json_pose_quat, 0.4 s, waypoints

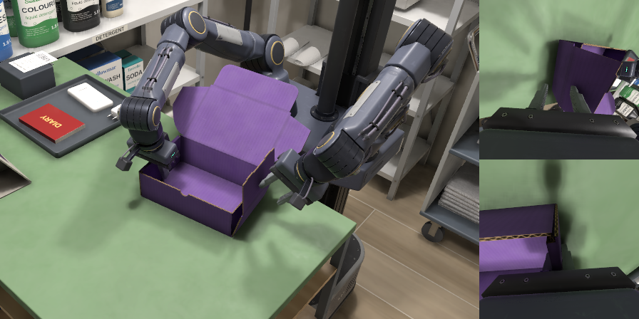R 565 -118 22, -32 -5 -95, 18 -98 -1, 9. L 513 172 106, -4 -58 -81, 24 -80 56, 44. Base. Camera 1268 599 881, -64 -44 -63, -62 78 8
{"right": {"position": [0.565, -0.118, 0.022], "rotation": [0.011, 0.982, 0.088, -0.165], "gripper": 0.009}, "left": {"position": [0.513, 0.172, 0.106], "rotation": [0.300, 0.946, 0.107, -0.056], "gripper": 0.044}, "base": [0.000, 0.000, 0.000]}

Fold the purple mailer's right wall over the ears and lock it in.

{"right": {"position": [0.563, -0.119, 0.018], "rotation": [0.012, 0.980, 0.087, -0.177], "gripper": 0.000}, "left": {"position": [0.516, 0.123, 0.107], "rotation": [0.244, 0.955, 0.117, -0.125]}}
